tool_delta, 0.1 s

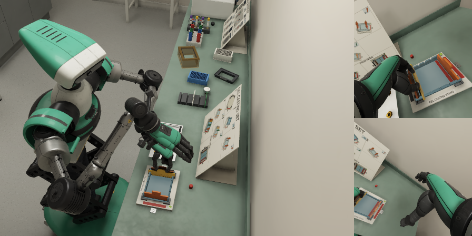R 24 830 682, 0 100 0, 99 0 -16, 96, tips 15 -24 116, 21 118 117, 4 119 118, -13 119 114, -28 115 94. L 4 1152 846, -8 96 -27, -98 -3 19, 19, tips 14 -22 124, 15 -69 125, 7 -43 68, -10 -41 61, -22 -40 55. Base. Camera 2031, 4 70 71, 100 -6 0

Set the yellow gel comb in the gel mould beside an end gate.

R500500500t500500500i500501500r500501500l501500500 L502500492500500500494t502496500i500503499m500500501r500500500l500500500 B500500500
